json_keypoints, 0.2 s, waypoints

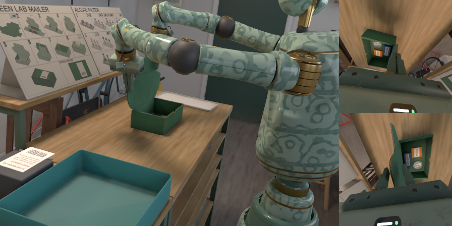R 622 -51 1063, 13 -1 -99, -99 -2 -13, 35. L 623 146 1008, 0 -34 -94, 100 1 -1, 2. Base. Camera 128 1212 1321, 28 -90 -32, -94 -33 11
{"right": {"points": [606.9, -49.6, 1181.7, 649.9, -50.5, 1066.3, 595.1, -51.5, 1059.1]}, "left": {"points": [623.2, 186.7, 1121.2, 633.9, 145.9, 1008.3, 611.9, 145.7, 1008.4]}, "base": [0.0, 0.0, 0.000]}

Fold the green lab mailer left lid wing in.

{"right": {"points": [607.5, -49.6, 1182.0, 641.2, -50.6, 1065.4, 605.3, -51.3, 1060.6]}, "left": {"points": [623.1, 186.5, 1121.5, 632.9, 145.9, 1008.5, 612.8, 145.7, 1008.7]}, "base": [-0.2, -0.1, 0.000]}
